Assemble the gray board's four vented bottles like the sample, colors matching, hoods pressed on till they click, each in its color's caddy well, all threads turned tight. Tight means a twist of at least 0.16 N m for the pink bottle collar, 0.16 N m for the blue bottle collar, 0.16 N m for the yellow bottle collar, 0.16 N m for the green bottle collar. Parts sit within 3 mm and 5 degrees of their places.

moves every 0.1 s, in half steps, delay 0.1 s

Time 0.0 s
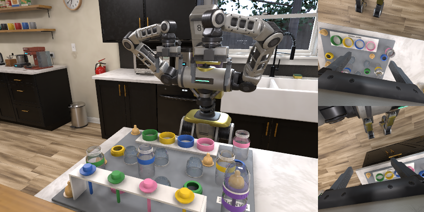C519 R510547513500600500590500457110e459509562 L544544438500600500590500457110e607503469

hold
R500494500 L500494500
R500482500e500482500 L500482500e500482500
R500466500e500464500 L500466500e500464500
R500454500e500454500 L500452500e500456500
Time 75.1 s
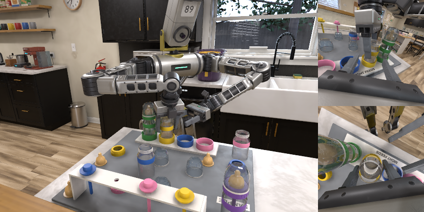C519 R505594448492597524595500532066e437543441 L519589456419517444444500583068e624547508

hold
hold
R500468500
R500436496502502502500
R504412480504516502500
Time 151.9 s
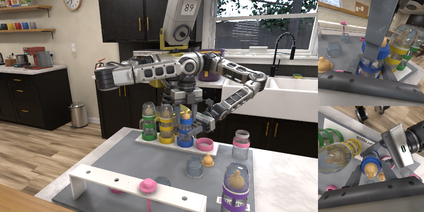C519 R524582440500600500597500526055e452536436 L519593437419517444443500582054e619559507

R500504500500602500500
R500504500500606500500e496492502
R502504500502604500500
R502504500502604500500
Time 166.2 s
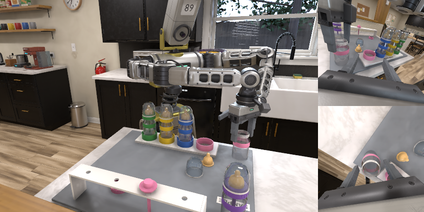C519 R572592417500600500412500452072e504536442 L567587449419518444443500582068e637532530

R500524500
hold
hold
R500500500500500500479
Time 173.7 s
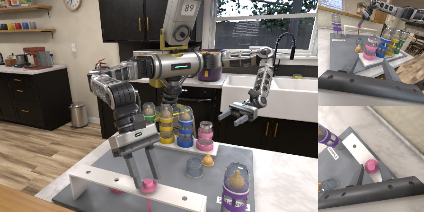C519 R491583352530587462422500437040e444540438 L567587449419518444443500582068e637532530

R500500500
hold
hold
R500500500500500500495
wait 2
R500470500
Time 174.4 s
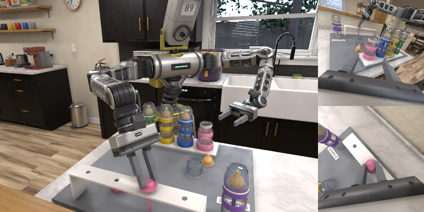C519 R491583352530587462422500437024e444540438 L567587449419518444443500582068e637532530

R500438500
R500412500
R504404504
R516412524
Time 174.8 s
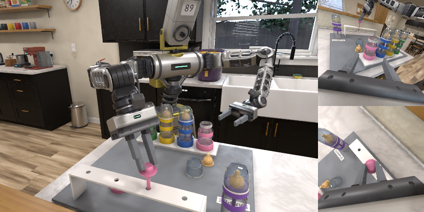C519 R491570352530587462422500437024e445535438 L567587449419518444443500582068e637532530

R532430550
R544452570
R551470582
R555482588
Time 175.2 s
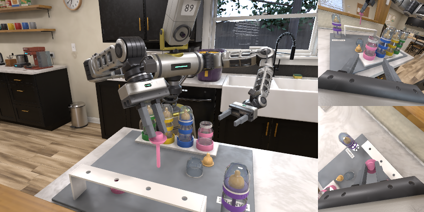C519 R499556364530587462422499438024e442529440 L567587449419518444443500582068e637532530

R557486590
R557490590
R557492588
R557494588
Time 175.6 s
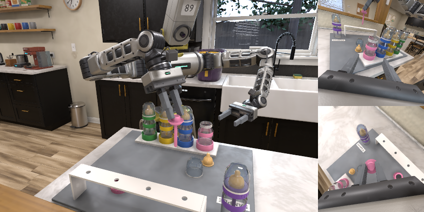C519 R511553383530587461422499438024e438528442 L567587449419518444443500582068e637532530

R557496590
R557498590e516482496
R557498590
R557500590
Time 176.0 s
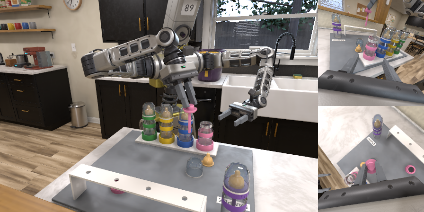C519 R523552402530587462422499438024e440526441 L567586449419518444443500582068e637532530

R557502590
R557504588
R557508586
R550514574
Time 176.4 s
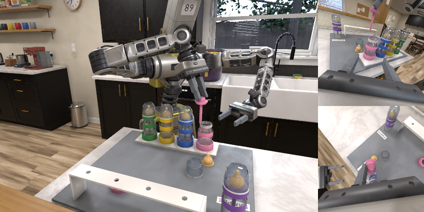C519 R536553421530587462422499438024e448522439 L567587449419518444443500582068e637532530

R538518558e538488494
R520514532
hold
hold
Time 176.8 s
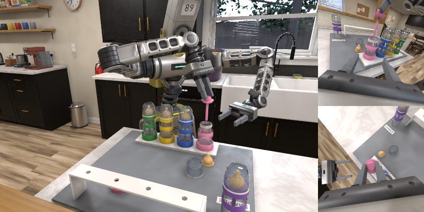C519 R543555432530587462422500438024e456520438 L567587449419518444443500582068e637532530

hold
R500500500
R500506500
R500530498
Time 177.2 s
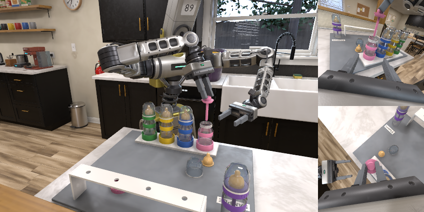C519 R543556432530587462422500437024e456520438 L567587449419518444443500582068e637532530

R502558498
R500580498
R500586500500500498500
R500574500
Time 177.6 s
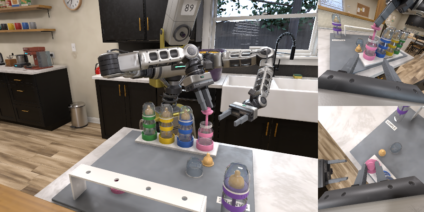C519 R543569431530587462422500438024e456525436 L567587449419518444443500582068e637532530

R500554500500500500513
R500528500
hold
hold
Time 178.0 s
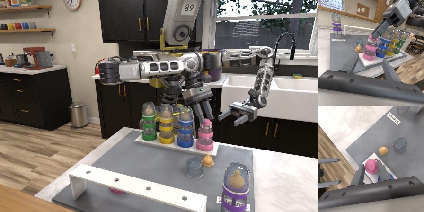C519 R543579431531587462422500437037e456531436 L567587449419518444443500582068e637532530

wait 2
R500476496502490502500
R502456490504474504512e480478506
R502456480508448508500
R500468470510426512500
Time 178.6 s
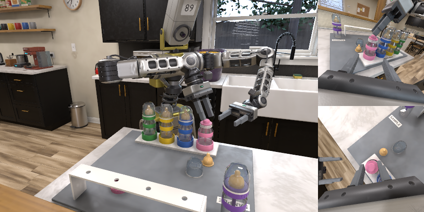C519 R543574430533588466428500431042e454529436 L567587449419518444443500582068e637532530

R498482464508414516500
R498494464506408518500
R496508464502406520500
R494518462500404518500
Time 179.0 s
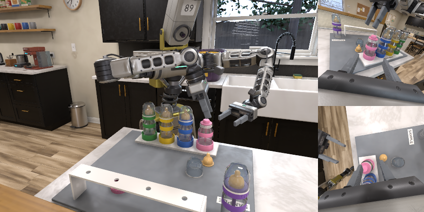C519 R543569423534594493479500402049e453530436 L567587449419518444443500582068e637532530

R492534458496404518500
R492550456492406518500
R494574460490418516500
R494594466490432512500
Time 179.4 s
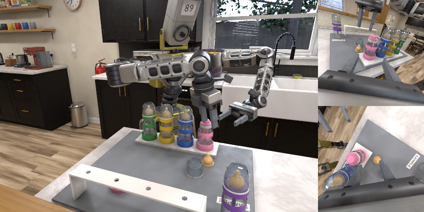C519 R541576415519598511547500412049e464533434 L567587449419518444443500582068e637532530

R496590478492454506500
R498572490496478502500
R500540496498492500500
R500514500
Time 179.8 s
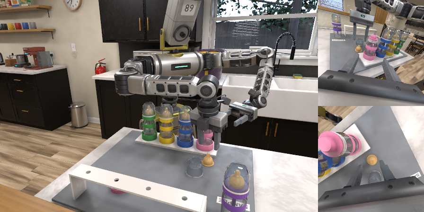C519 R540594410510599511574500433049e469541434 L567587449419518444443500582068e637532530

R500502500
hold
R500502500
R500522498
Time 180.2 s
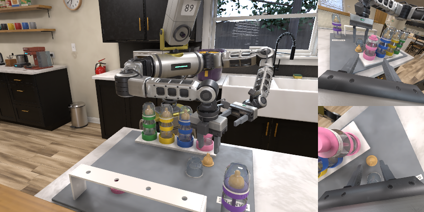C519 R540596410510599511575500434049e469542434 L567587449419518444443500582068e637532530

R498546496498502502500
R498556498
R500552500
R500532500e504510500
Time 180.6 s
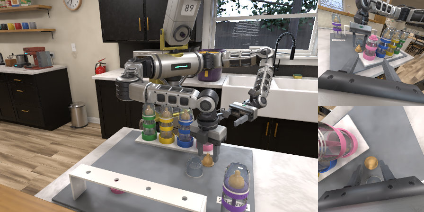C519 R540605409509599510575500433049e470545434 L567587449419518444443500582068e637532530

R500512500e500498500
hold
R500500500500500500479
hold
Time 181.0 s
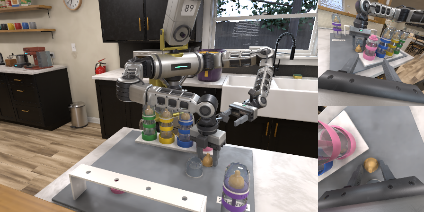C519 R540608409509599510575500433049e470546434 L567587449419518444443500582068e637532530

hold
hold
hold
R500500500500500500496
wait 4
R500468500
R500434500
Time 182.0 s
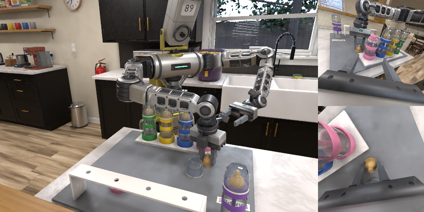C519 R540608409509599510575500433032e470546434 L567587449419518444443500582068e637532530

R500406504
R502396512
R502392522
R504398536
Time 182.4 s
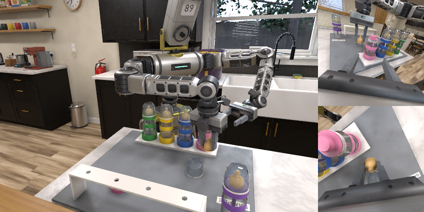C519 R540590410509599510574500433032e469538434 L567587449419518444443500582068e637532530

R506416558
R507440578
R507476584
R506504572
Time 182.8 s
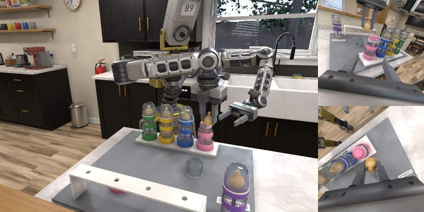C519 R541572422509599509575500433032e468530434 L567587449419518444443500582068e637532530

R502510542
R500504514
R502502502
hold
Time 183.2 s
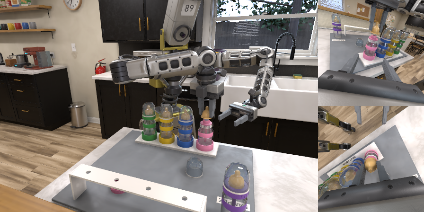C519 R542573432509599510575500433032e466530434 L567587449419518444443500582068e637532530

hold
R500500500
R498506500
R498516500500498498500
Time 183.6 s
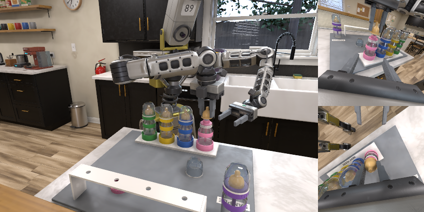C519 R542573432509599510575500433032e467531434 L567587449419518444443500582068e637532530

R498526500
R498528500
R498520500500500500513
hold
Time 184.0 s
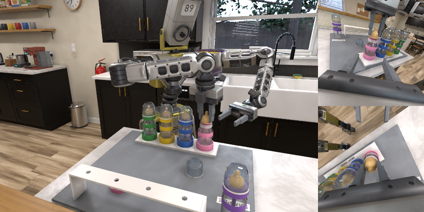C519 R542578432510599510575499434034e466533434 L567587449419518444443500582068e637532530

R500502500
Re502494500
hold
hold
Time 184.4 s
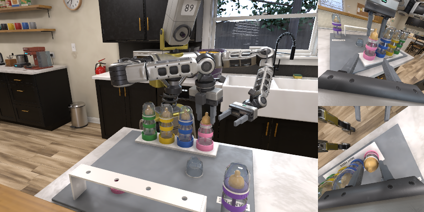C519 R542579432510599510575499434045e465533434 L567586449419518444443500582068e637532530

hold
hold
R500468500
R496436496
R478422484
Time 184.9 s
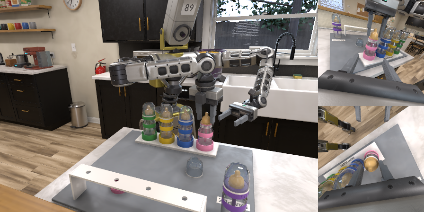C519 R542576432510599510575500434045e465532434 L567587449419518444443500582068e637532530

R456430470500498502525
R432462454498496504500
R416500441496494504500
R410526437496494504500
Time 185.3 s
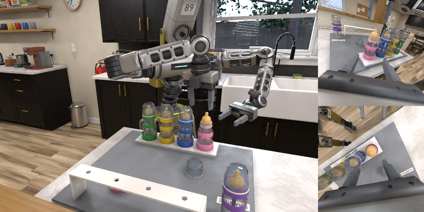C519 R533563426508599509576500435070e460526436 L567587449419518444443500582068e637532530

R412534437496494504500
R414540439496494502500e442516514
R414544439496494502500
R414546439496494504500
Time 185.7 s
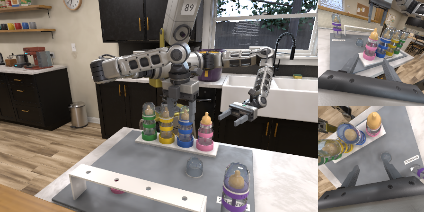C519 R514569413506600507579500439070e447531438 L567587449419518444443500582068e637532530

R418548441496494504500
R420550441496494502500
R418550441496496502500
R418552441496496504500
